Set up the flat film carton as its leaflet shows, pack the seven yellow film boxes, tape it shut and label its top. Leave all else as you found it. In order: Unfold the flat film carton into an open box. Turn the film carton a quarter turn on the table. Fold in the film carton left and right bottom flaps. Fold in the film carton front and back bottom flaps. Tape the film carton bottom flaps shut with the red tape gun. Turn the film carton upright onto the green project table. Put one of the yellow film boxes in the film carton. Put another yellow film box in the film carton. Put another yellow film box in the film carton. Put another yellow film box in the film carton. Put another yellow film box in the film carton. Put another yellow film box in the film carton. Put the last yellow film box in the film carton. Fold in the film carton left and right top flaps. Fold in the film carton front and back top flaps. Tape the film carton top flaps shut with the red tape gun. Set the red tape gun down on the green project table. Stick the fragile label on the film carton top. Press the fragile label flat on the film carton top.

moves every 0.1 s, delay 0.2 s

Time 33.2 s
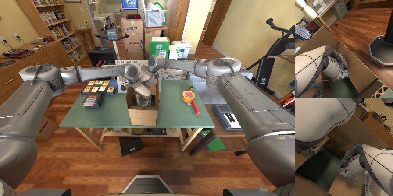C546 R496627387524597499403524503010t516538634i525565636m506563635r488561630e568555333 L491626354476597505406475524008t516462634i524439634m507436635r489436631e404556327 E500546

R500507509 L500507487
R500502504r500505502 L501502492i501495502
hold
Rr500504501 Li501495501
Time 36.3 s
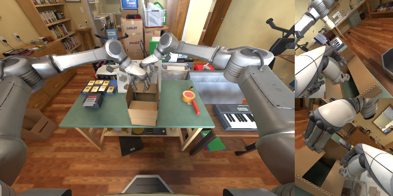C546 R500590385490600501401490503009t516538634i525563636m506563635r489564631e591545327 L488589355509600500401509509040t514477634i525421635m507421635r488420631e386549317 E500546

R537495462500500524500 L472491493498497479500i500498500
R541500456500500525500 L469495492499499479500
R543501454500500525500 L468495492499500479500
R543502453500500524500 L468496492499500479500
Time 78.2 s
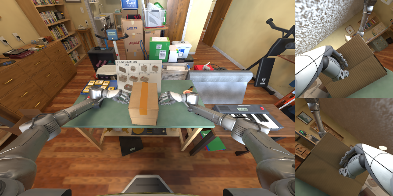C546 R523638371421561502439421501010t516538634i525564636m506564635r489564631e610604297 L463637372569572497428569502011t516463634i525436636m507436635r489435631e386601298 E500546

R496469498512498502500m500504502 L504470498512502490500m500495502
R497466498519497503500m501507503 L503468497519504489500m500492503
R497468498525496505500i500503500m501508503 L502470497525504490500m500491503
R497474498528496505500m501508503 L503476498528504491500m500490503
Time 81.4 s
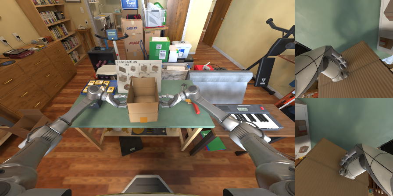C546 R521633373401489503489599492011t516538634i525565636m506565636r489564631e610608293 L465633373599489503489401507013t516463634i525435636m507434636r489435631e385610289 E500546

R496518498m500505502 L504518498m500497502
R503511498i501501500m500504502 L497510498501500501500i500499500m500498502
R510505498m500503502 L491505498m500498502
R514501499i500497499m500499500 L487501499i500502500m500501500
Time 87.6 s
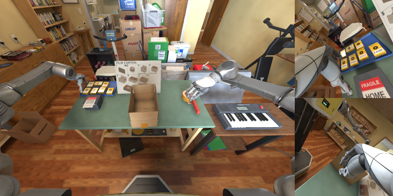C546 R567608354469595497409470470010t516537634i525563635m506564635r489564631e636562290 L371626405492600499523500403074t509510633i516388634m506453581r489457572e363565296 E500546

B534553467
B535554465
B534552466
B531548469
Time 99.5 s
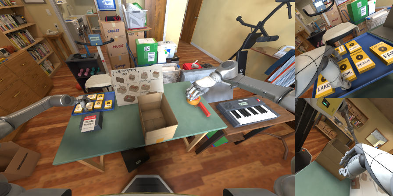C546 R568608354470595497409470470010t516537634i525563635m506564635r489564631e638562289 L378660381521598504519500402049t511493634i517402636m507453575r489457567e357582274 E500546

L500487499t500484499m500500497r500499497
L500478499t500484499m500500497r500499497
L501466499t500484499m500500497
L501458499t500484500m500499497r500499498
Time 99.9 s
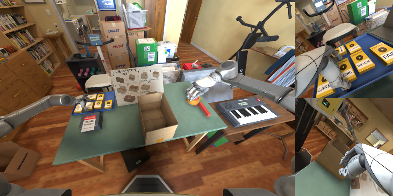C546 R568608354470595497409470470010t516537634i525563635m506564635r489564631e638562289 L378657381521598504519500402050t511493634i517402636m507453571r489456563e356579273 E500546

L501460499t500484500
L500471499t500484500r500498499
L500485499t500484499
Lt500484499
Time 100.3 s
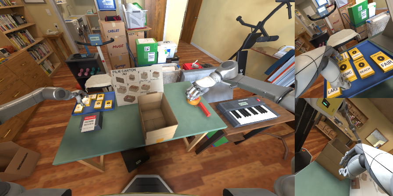C546 R568608354470595497409470470010t516537634i525563635m506564635r489564631e638562289 L378643381521598504519500402050t511493634i516402636m507452568r489454560e353571272 E500546

L501498499t500484499
Lt500484499
L502497498t500484499
L512494496t500484499
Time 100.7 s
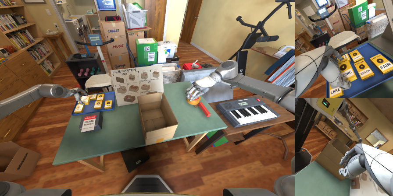C546 R568608354470595497409470470010t516537634i525563635m506564635r489564631e638562289 L378640381521598504519500402050t511493634i516402636m507452568r489453560e353570272 E500546

L526488493t500484499
L543481488t500484499
L555476485499500499500t500484499
L561473483t500484499
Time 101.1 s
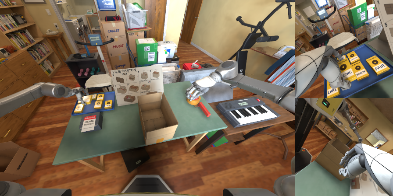C546 R568608354470595497409471470010t516537634i525563635m506564635r489564631e638562289 L388636379521598504519500402050t511493634i516402636m507452568r489453560e352567272 E500546

L562473483t500484500
L562473483499500500500t499484500e508500518
L563473483t499484499e512506523
L563473483498500500500t499484499e515506528
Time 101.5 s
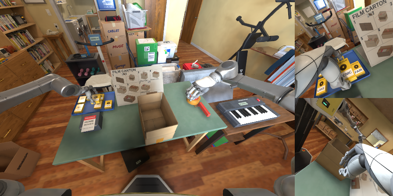C546 R568608354470595497409470470010t516537634i525563635m506564635r489564631e638562289 L412626372522598504519500402050t511493634i516402636m507452568r489453560e353563276 E500546

L562473483t499484499
L562473483t499484499
L563473483t499484499
L563473483499500500500t499484499
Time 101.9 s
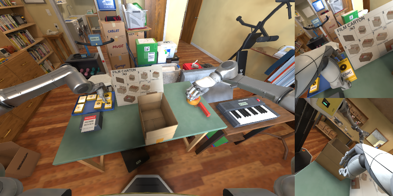C546 R568609354470595497409470470010t516537634i525563635m506564635r489564631e638562289 L437615366522598503520499402050t511493634i516402636m507452568r489453560e360565288 E500546

L563474483t499484499i501515500
L563479482498500500500t499484499
L564485481t499484499
L564492479t499484499
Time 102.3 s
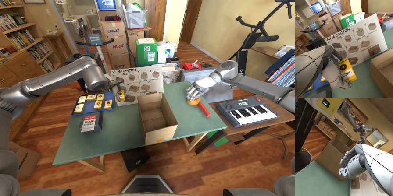C546 R568609354470595497409470470010t516537634i525563635m506564635r489564631e638562289 L463606359522598502520498402050t511493634i517402635m507452568r489453560e374566306 E500546

L564497478499500500500t499485499
L564499478499500499500t499485499
L564498478499500499500t499484499e564494532
L564499479t499484500e564476530
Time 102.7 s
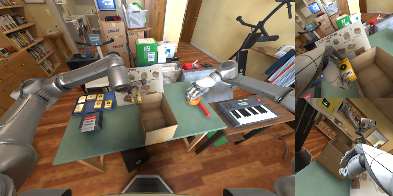C546 R568609353470595497409470470010t516537634i525563635m506564635r489564631e638562288 L489604350522598501521496402050t511493634i517402635m507452568r489453560e397568322 E500546

L560499481t499484500e561465525
L550502488499500500500t499484500e553477516
L538507495t499484499
L522519499t499484499
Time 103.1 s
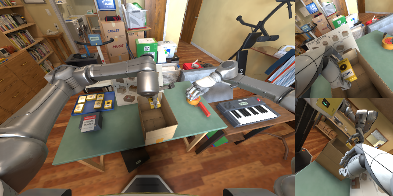C546 R567608353470595497409470470010t516537634i525563635m506564635r489564631e637562289 L514604343522598500521495402050t511493634i517403635m507452568r489453560e422557332 E500546

L508531500t499484499
L501544500t499484499
L499553499t499484499
L499559498t499484499e500539491
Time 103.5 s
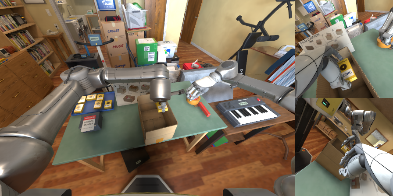C546 R567608353470595497409470470010t516537634i525563635m506564635r489564631e637562289 L520616344522598499521494402050t511493634i517402635m507452568r489453560e429564332 E500546

L498560499t499484499
L498560499t499484499
L498558499t499484499
L498548498t499484499
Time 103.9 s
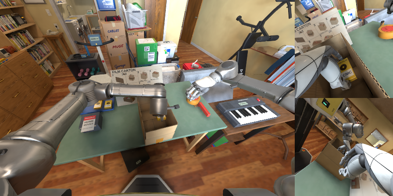C546 R567608353470595497409470470010t516537634i525563635m506564635r489564631e637562288 L520641344522598499521494402050t511493634i517402635m507452568r489453560e429578329 E500546

L498537498t499484499
L498524499t499484499e500517493
L498514499t499488500i501511501
L499506499t499496500i500504500
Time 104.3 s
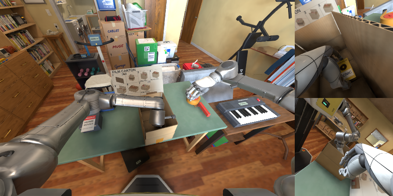C546 R567608353470595497409470470010t516537634i525563635m506564635r489564631e637562288 L520658343522598499521494402050t511493634i517402635m507452568r489453560e429587325 E500546

L499501499t500501500i499500500
Li499500500
Lt500501500i500499500
hold
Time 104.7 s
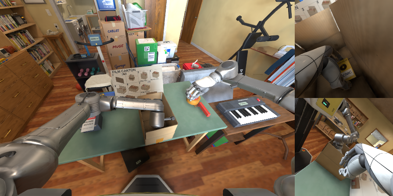C546 R567608353470595497409470470010t516537634i525563635m506564635r489564631e637562289 L520659343522597499521494402053t511495634i516401635m507452568r489453560e429589325 E500546

Lt500503500i501497500
Lt499508500i500494500m500501504r500501503
Lt499507500m500501506r500503506
Li499498500m500500506r500503507
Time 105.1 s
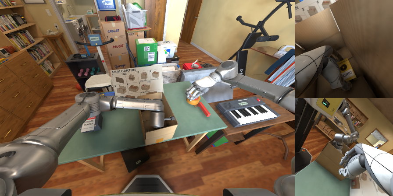C546 R567608353470595497409470470010t516537634i525563635m506564635r489564631e637562289 L520659343522597499521494402058t511498634i517397635m507452569r489453561e429589325 E500546

Lm500500507r500502507
Lm500500506
Li500501500r500500503
Lm500500502
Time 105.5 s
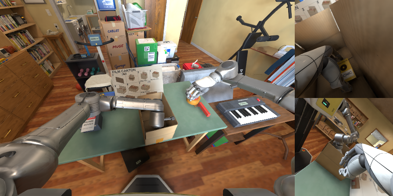C546 R567608353470595497409470470010t516537634i525563635m506564635r489564631e637562289 L520659343522597499521494402063t510503634i516395635m507453578r489457570e429589325 E500546

Lr500500501
hold
Lm500500501
hold
L498500499
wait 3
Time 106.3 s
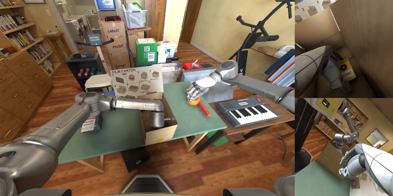C546 R567608353470595497409470470010t516537634i525563635m506564635r489564631e637562289 L520659343522597499521494402063t510503634i516396635m507453580r489457571e429589325 E500546

L499492499
L499482500
L499468500
L499456499
L500443499e499471510
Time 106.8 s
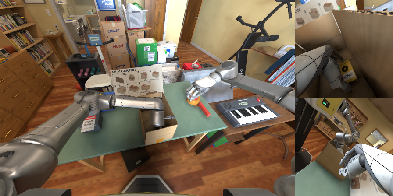C546 R567608353470595497409470470010t516537634i525563635m506564635r489564631e637562289 L520653344522597499521495402062t510503634i516396635m507453580r489457571e428585326 E500546

L500435499e500468510
L499430499500500500500
L498431499
L490439502500500502500
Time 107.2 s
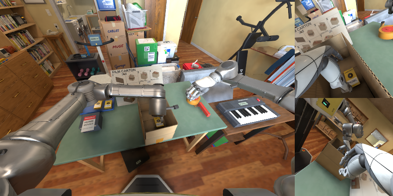C546 R567608353470595497409470470010t516537634i525563635m506564635r489564631e637562289 L520628344523597500521495402062t510503634i516396635m507453580r489457571e428572330 E500546

L478451506499500503500t500498500i500501500
L460470512499500505500t500495501i500505501m500500499e466478497
L445487517499501507500t500499500i500501500m500501500e454486491
L435498519499501508500e447489486
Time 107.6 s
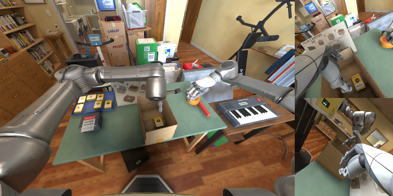C546 R567608353470595497409470470010t516537634i525563635m506564635r489564631e637562289 L511608346519598500521496402060t510501634i516397636m507453580r489457571e420558332 E500546

L433500520499500509500e447489483
L434501520498500509500
L435500521499501509500m500499500
L435505521499501508500
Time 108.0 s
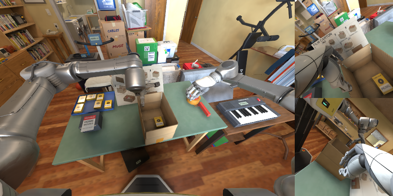C546 R567608353470595497409470470010t516537634i525563635m506564635r489564631e638562288 L485608355507600498521496402060t510501634i516397635m507454580r489457571e399553325 E500546

L437510522500500506500
L442518524500500503500
L445524525501501502500
L447528526
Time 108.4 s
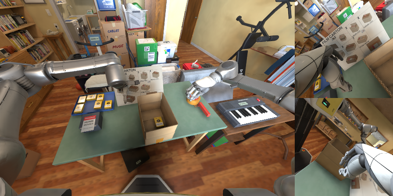C546 R568608353470595497409470470010t516537634i525563635m506564635r489564631e638562289 L459612365499600497520497402060t510501634i516397635m507453580r489457571e382550314 E500546

L448530527
L449530527502500500500
L449530526502501500500
L450529526
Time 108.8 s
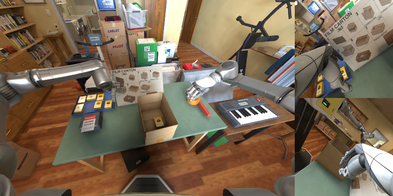C546 R568608353470595497409470470010t516537634i525563635m506564635r489564631e638562288 L438624376497600497519498402060t510501634i516397635m507453580r489457571e372554305 E500546

L453528524
L463523519502500500500
L474516514
L487507508
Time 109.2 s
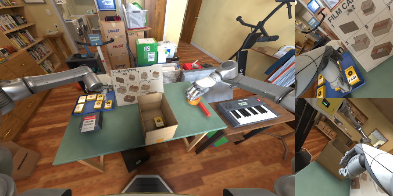C546 R568608353470595497409470470010t516537634i525563635m506564635r489564631e638562288 L419636386497600498518498402060t510501634i516397635m507453580r489457571e368558300 E500546

L496502502
hold
hold
hold
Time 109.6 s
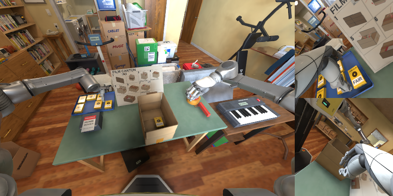C546 R568608353470595497409470470010t516537634i525563635m506564635r489564631e638562288 L415638388497600499518500402060t510501634i516397635m507453580r489457571e367559300 E500546

L500499499
L501499499
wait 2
L501499499
hold
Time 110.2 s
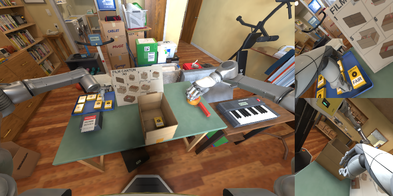C546 R568608353470595497409470470010t516537634i525563635m506564635r489564631e638562288 L416638388497600499518500402060t510501634i516397635m507453580r489457571e367559300 E500546

L500499499
L500503499
L500510499
L500522499
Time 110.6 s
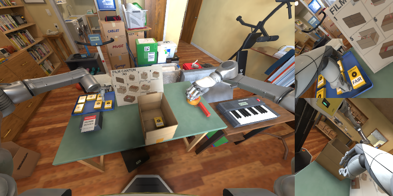C546 R568608353470595497409470470010t516537634i525563635m506564635r489564631e638562288 L416638389497600499518500402060t510501634i516397635m507453580r489457571e368559300 E500546

L500533499
L500537499
L501535499
L500527499
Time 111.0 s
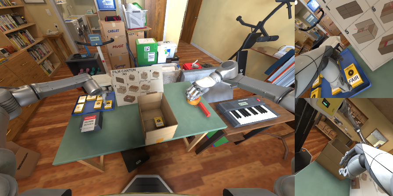C546 R568608353470595497409470470010t516537634i525563635m506564635r489564631e638562288 L416651388497600499518499402060t510501634i516397635m507453580r489457571e370566301 E500546

L500520498
L500512498
hold
L500501499
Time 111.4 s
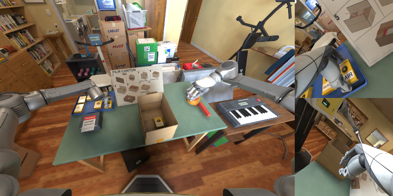C546 R568608353470595497409470470010t516537634i525563635m506564635r489564631e638562288 L416660388497600499518500402060t510501634i516397635m507453580r489457571e372571302 E500546

hold
Lt501497500i500504500
Lt501495500i500505500
L500500499i500505500
Lt501495500i500505500
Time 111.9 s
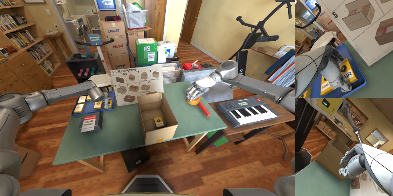C546 R568608353470595497409470470010t516537634i525563635m506564635r489564631e638562288 L416660388497600499518500402055t511498634i516400635m507453580r489457571e372572302 E500546

Lt500499500i500505500
Lt500497500i500503500
Lt500491501i500508501m500500498r500500498
Lt501484500i501513500m500500496r500500497
Lt501484500i501515500r500500497
Lt501484500m500500497r500500497
